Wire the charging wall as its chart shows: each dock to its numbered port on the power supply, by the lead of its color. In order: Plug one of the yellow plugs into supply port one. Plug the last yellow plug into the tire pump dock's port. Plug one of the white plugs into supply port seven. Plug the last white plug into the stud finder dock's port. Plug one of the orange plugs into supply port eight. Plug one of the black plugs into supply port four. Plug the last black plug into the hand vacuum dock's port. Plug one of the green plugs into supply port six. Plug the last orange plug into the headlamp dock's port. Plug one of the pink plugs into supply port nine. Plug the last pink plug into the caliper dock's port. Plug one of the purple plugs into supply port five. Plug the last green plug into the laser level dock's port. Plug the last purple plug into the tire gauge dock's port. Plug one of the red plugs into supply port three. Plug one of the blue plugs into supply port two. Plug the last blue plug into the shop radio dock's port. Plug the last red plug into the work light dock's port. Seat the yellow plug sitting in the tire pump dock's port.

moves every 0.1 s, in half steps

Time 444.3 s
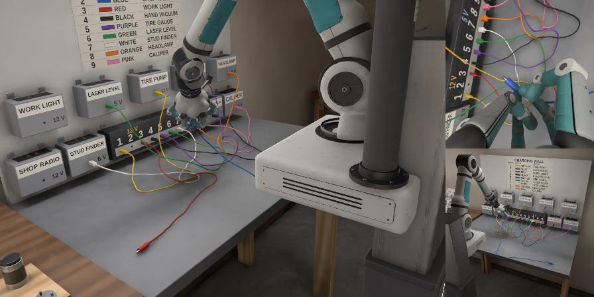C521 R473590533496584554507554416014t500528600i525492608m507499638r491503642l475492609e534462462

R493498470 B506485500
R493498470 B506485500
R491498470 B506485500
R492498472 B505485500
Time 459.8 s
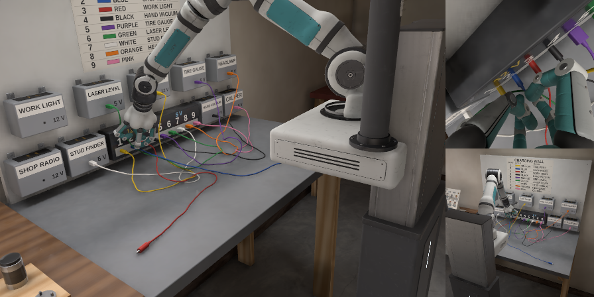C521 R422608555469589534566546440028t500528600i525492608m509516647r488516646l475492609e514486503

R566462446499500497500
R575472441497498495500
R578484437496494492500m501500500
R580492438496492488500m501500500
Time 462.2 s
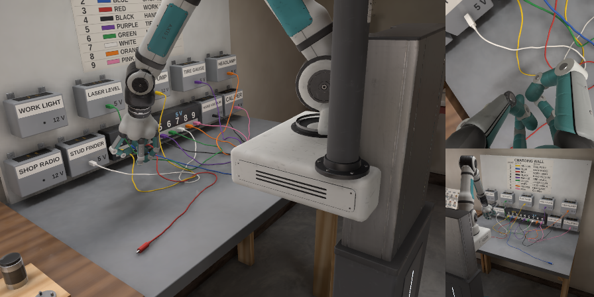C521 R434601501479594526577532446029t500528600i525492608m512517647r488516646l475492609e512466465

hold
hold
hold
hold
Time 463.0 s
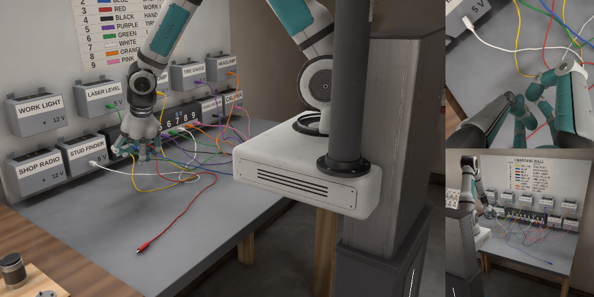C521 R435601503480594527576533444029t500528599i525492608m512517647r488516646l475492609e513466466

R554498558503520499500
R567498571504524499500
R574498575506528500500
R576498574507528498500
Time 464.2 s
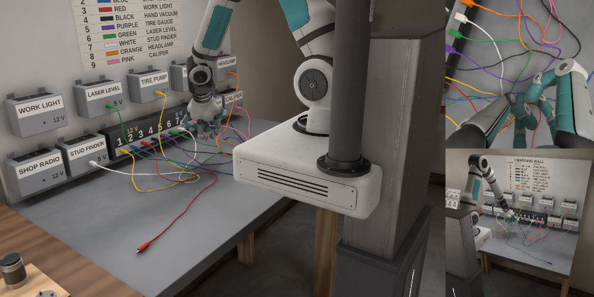C521 R484601550502590543531541414029t500528600i525492608m512516647r488516646l475492609e526463480

R580498569510530501500
R582498565509530503500
R586498558508528503500
R592500554508528501500
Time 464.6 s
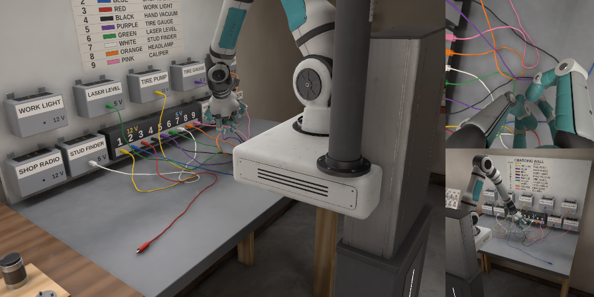C521 R502601564511588547510546412029t500528599i525492608m512516647r488516646l475492609e531464486

R595500544508528501500
R598498535508528501500
R603498526508528501500
R603498520508528501500
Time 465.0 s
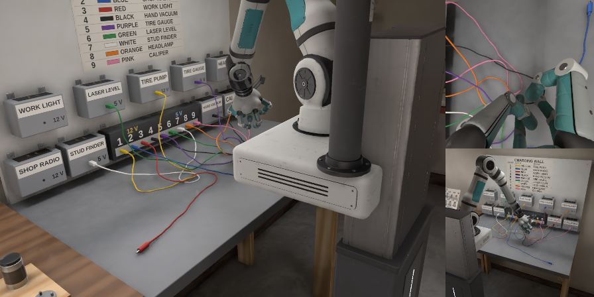C521 R524602573520585548491551414029t500528600i525492608m512516647r488516646l475492609e537465490

R603498513508528501500
R604498511508528501500
R606498510508528501500
R606498510508528501500
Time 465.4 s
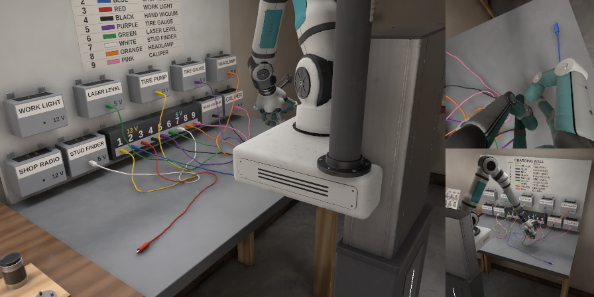C521 R544602576528583548474555420029t500528599i525492608m512516647r488516646l475492609e544464492

R604500510508528501500
R604500511508528501500
R604498511510528501500
R604500510510528501500
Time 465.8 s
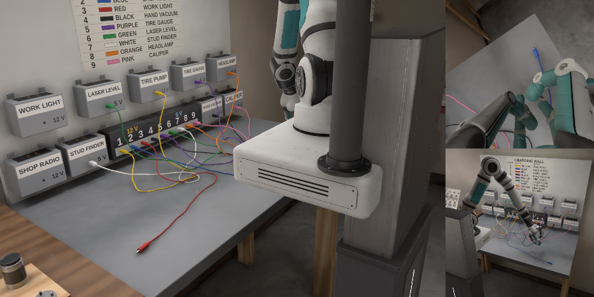C521 R571602579538580546456559433029t500528600i525492608m512516647r488516646l475492609e551465495

R596512509511526499500
R583528509509522499500
R555552506506514500500
R525568502503506499500
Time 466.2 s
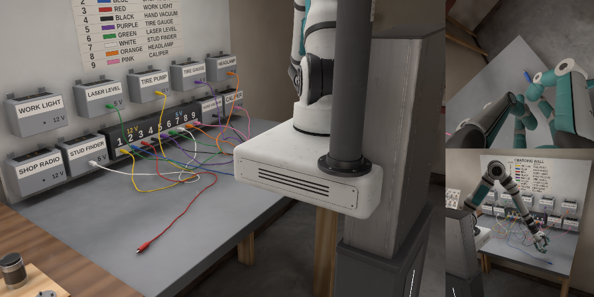C521 R589608581544578544445563445029t500528600i525492608m512516647r488516646l475492609e558471504

R504560499
R499542497502500501500
R499524496502500501500
R501510498
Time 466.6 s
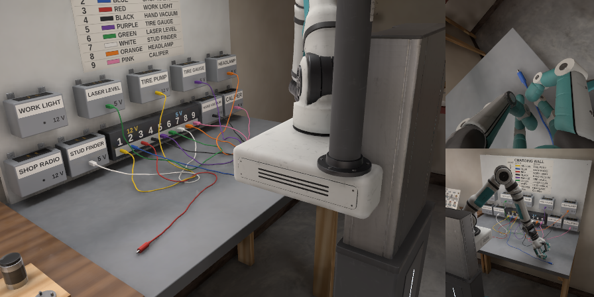C521 R590618581545578544445563445029t500528599i525492608m512517647r488516646l475492609e559477512

R499502497
hold
R501498498
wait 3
R499498497
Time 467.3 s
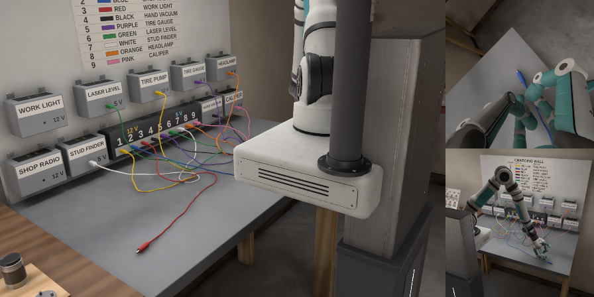C521 R590619581545577544445563445029t500528599i525492608m512517647r488516646l475492609e559477512

hold
R499498496
hold
hold
hold
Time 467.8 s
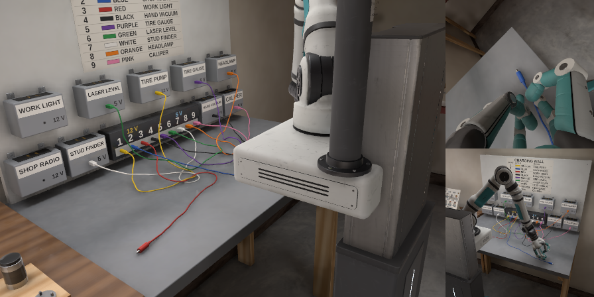C521 R590619581545577544445563445029t500528600i525492608m512517647r488516646l475492609e559477512

R510514508
R520528515500502500500
R519534513
R512532508
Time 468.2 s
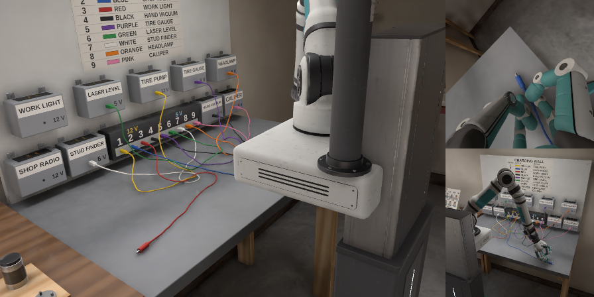C521 R593624583546578544444563446029t500528599i525492608m512517647r488516646l475492609e561482516

R510522508
R510510508
R507506504m501502501r499502501
Rm502504502r497504502
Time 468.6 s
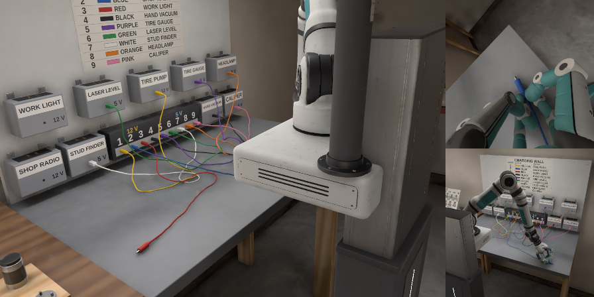C521 R594627585546577544444563446026t500528600i525492608m511514645r489514645l475492609e562485519

Rm503507503r496507504
Rm503510504r495509504
Rm495496500r504496500
Rm493493496r508490493
hold
Rm496498498r506494494
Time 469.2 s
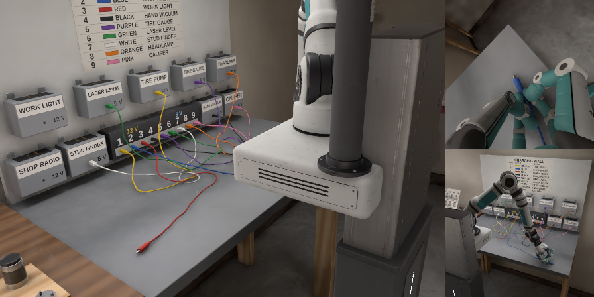C521 R595628585545578544444563446019t500528599i525492608m509509644r491508643l475492609e562485519

Rm496501500r504499498
hold
hold
Rm496500499r504499498
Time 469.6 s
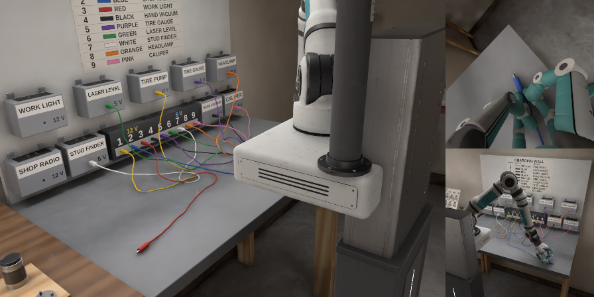C521 R595628585546577544445563446019t500528600i525492608m510510645r491507642l475492609e562485519

Rm495499498
R501498498
hold
hold
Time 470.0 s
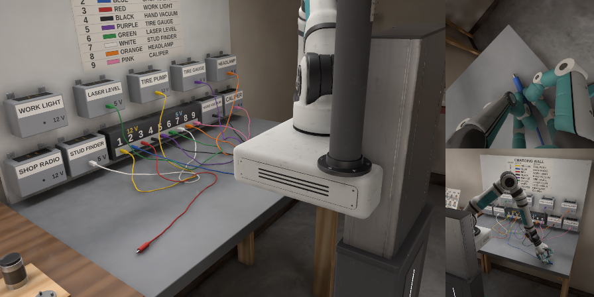C521 R595628585546578544445563446019t500528599i525492608m509510645r491507642l475492609e562485519

R501480498502500501500
R499464497
R499460496
R499464497
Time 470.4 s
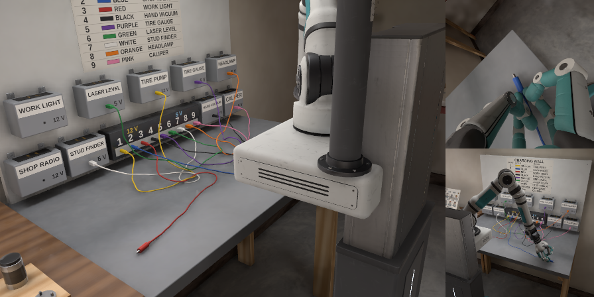C521 R595622585545577544444563446019t500528600i525492608m509510645r491507642l475492609e562481515

R501478498
hold
hold
hold
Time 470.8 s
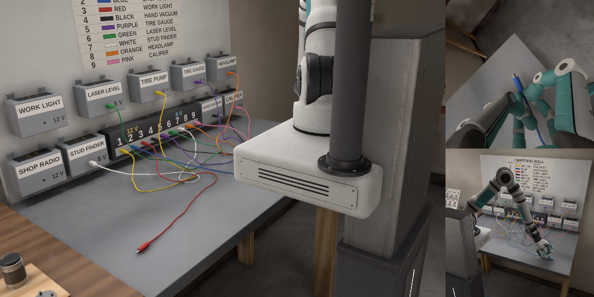C521 R595620585545577544444563446019t500528599i525492608m509510645r491507642l475492609e561479514

Rm491491493r509492493
Rr509492492
Rr509493493
Rm492498496r509498496
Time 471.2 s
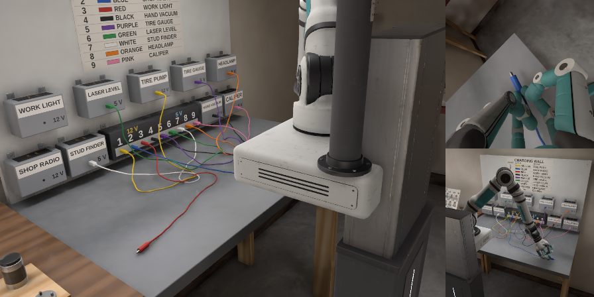C521 R595620585545577544444563446014t500528600i525492608m509503642r492501639l475492609e561479514

Rm492501498r508501497
hold
Rm492500497
hold
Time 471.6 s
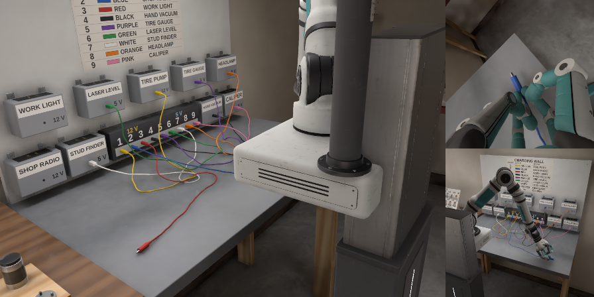C521 R595620585545577544444563446015t500528599i525492608m509505643r492503640l475492609e561479514

hold
Rm490493492r511494492
hold
hold
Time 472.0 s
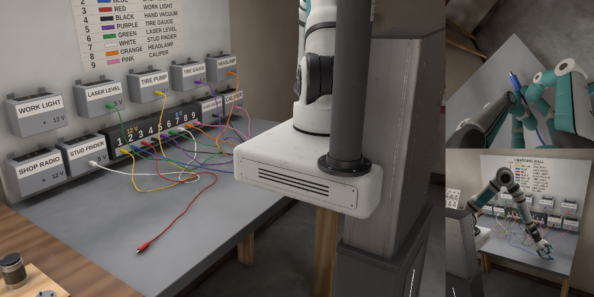C521 R595620585545577544444563446014t500528599i525492608m509502641r492500638l475492609e561479514

Rm489497495r510498495
Rm489499496
hold
hold
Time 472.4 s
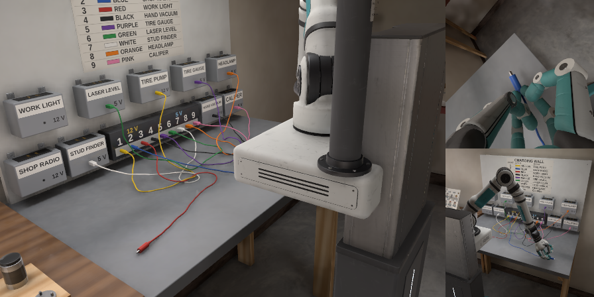C521 R595620585545577544444563446014t500528599i525492608m509502641r492499638l475492609e561479514

hold
hold
R501474498499492502500
R501450498497484503500
R495440496496476505500
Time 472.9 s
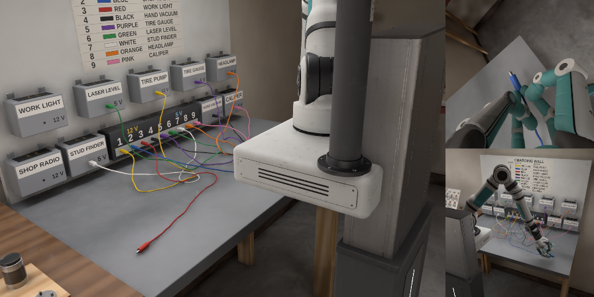C521 R595613585540579547448562441014t500528599i525492608m509502641r492499638l475492609e562475509

R487442500496472505500
R478452501495470503500
R467462504493468502500
R458474507493468502500
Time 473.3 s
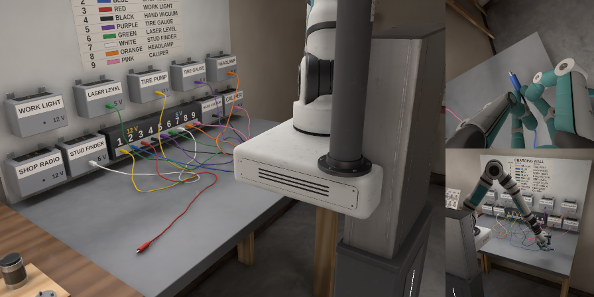C521 R588603586527581551462558428014t500528600i525492608m509502641r492499638l475492609e562468499

R453480509495468503500
R451484509494466504500
R449484508493464502500
R448484510495466503500
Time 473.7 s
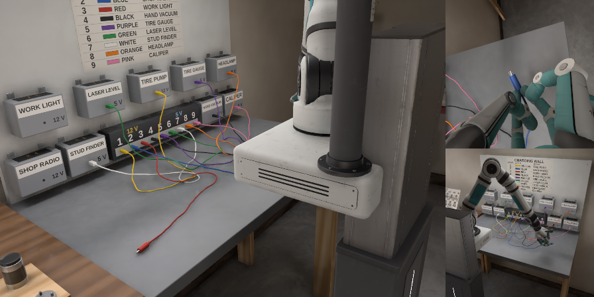C521 R577600588512584553482554418014t500528599i525492608m509502641r492499638l475492609e561466496

R450484511495466503500
R450486511496466501500
R450486511497466501500
R450484511499464502500
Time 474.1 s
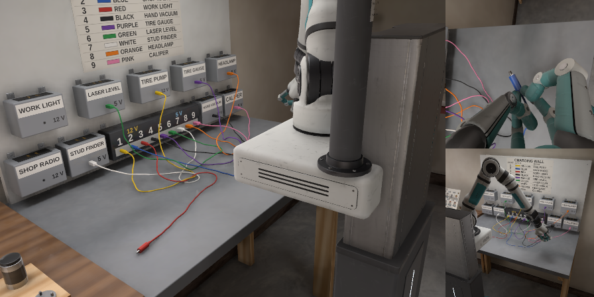C521 R565598590498586551504551414014t500528600i525492608m509502641r492499638l475492609e559465494

R450484511499464502500
R452484511499466502500
R452486511499466502500
R451488509499466502500
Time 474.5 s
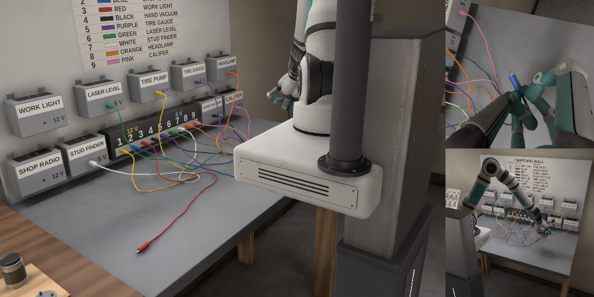C521 R554595593484586548526551418014t500528599i525492608m509502641r492499638l475492609e558465495

R453486509501466503500
R453486509501464503500
R452486511502464501500
R452488511502466501500
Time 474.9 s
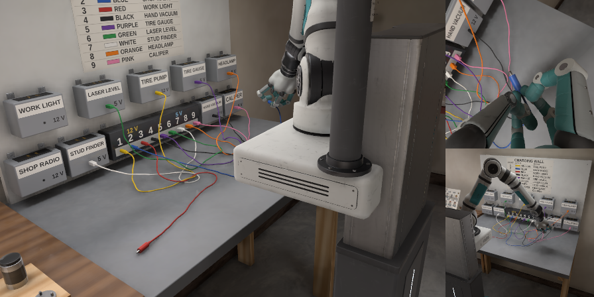C521 R542592595471586543547552429014t500528600i525492608m509502641r492499638l475492609e557466497

R452488511503466503500
R456488511503468503500
R461488508504470501500
R468490506504476501500
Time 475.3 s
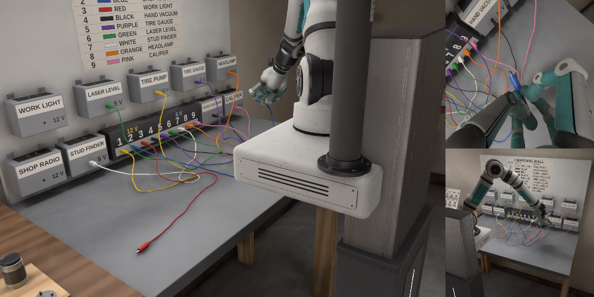C521 R533590598461584537562554443014t500528599i525492608m509502641r492499638l475492609e556468500

R475492504501482503500
hold
R498496499
hold
hold
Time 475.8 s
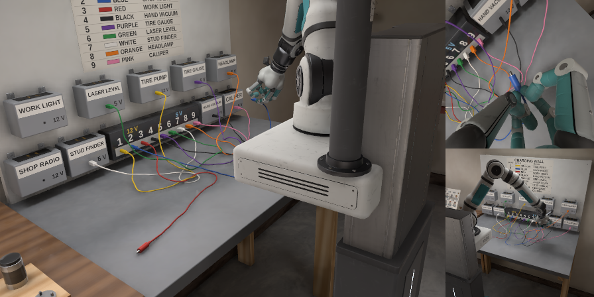C521 R530589598458584535565554446014t500528600i525492608m509502641r492499638l475492609e555469501

R494498492503492497500
R486498485505482491500
R478498478508474488500
R473498474508470488500
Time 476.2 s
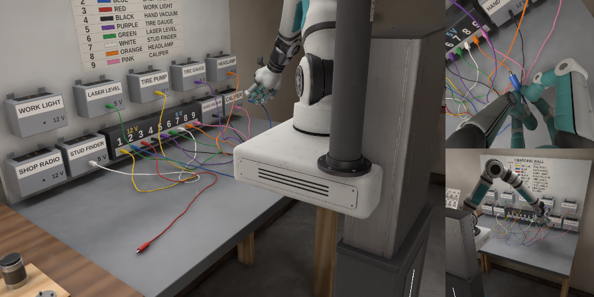C521 R527589596459585533574552457014t500528599i525492608m509502641r492499638l475492609e554468500

R473498472508468488500
R473496472509468486500
R472496472509466486500
R472498472508466488500
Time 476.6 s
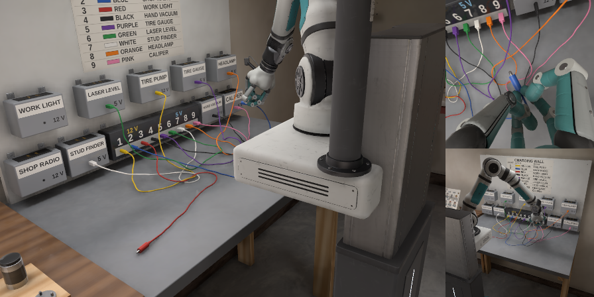C521 R520589589460587528588545484014t500528600i525492608m509502641r492499638l475492609e551466497

R473500474508466488500
R473498474510466489500
R473498474510466489500
R473498474508466488500
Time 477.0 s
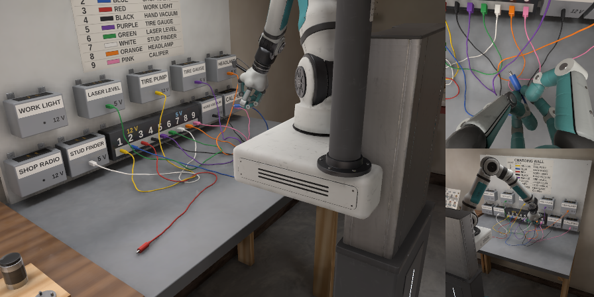C521 R515589584461589524592538508014t500528599i525492608m509502641r492499638l475492609e549465494

R473498474508468490500
R473498474509468491500
R473498474509466491500
R473498474508464490500
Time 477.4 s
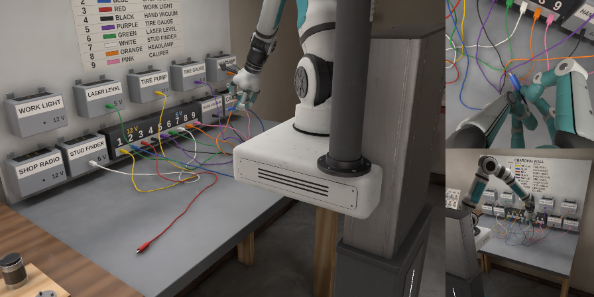C521 R507590578463591520589528537014t500528599i525492608m509502641r492499638l475492609e546464492

R473498474508466490500
R473500474509466491500
R475500475509466491500
R475498475509466491500
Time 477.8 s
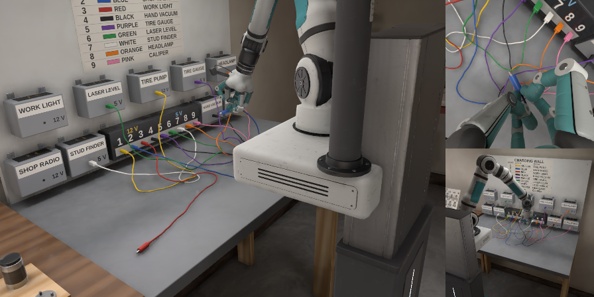C521 R501590572465592517577518561014t500528600i525492608m509502641r492499638l475492609e544463490

R473498474509466491500
R473498474509466492500
R475498475509464492500
R475498475509464492500
